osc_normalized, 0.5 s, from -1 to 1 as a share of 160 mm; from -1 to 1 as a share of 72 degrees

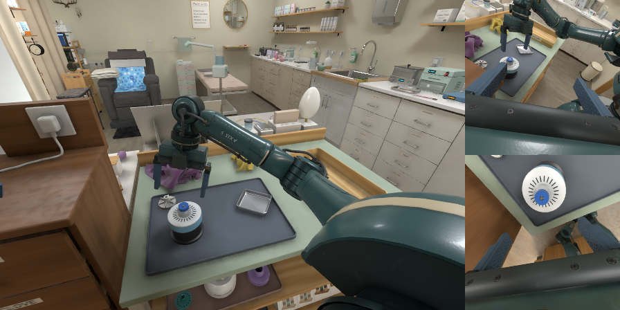R 501 -234 1003, 0 24 -97, -70 -69 -18, 110. L 424 52 1172, -10 -93 -35, -99 7 10, 110. Base. Camera 97 -60 1356, 64 -57 -51, -66 -75 0

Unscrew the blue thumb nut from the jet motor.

[0.052, -0.014, 0.016, -0.152, 0.029, -0.132, -1.00, 0.000, 0.000, 0.000, 0.000, 0.000, 0.000, -1.00, 0.000, 0.000, 0.000]
